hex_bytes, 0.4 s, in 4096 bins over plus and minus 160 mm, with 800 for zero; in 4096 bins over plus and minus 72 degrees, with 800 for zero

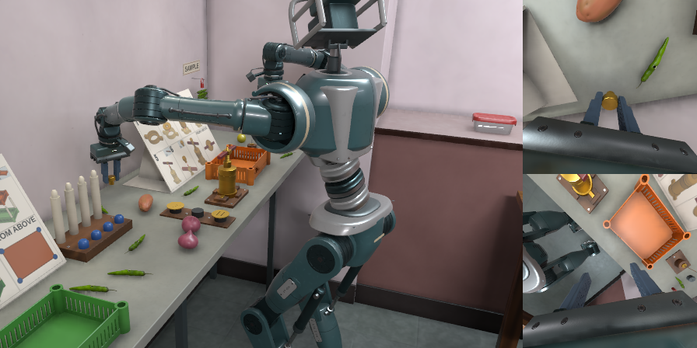R 48 398 1600, 0 100 0, -64 0 77, 70. L -463 574 1413, -10 99 11, -73 1 -69, 26. Base. Camera 642, 1 36 93, 100 -3 0

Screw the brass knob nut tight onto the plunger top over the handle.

8008008008008008005C1AC950C45E7B380A5C1DA7800800800
